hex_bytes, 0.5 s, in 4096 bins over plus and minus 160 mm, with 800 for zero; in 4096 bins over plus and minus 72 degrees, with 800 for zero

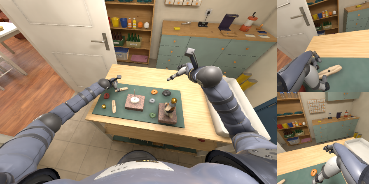R 200 376 410, -49 77 42, 64 0 77, 96, tips 15 -12 123, 21 106 124, 4 106 125, -13 107 122, -28 104 102. L -161 626 520, 36 93 11, 30 0 -95, 30, tips 16 -16 107, 16 -78 108, 6 -43 74, -10 -40 66, -22 -39 60. Base. Head -5 53. Camera 684, 0 80 60, 100 0 0

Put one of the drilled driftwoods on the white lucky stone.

8008008008008008000008008008008008008008008008008008008008008008007F780EA2A8067FF7F2C5A80E7C480281384F800800800800800800800800800800800800800800800
